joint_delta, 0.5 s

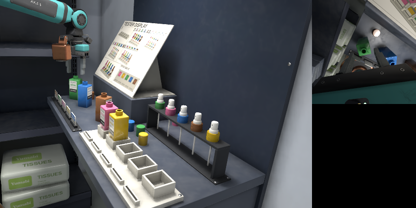R joints -47 2 101 0 77 160, 477 446 931, 0 1 -100, 92 -40 0, 58. Camera 650 -708 1165, 17 94 -31, 99 -15 9

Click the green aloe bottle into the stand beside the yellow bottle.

R500512551500438505500
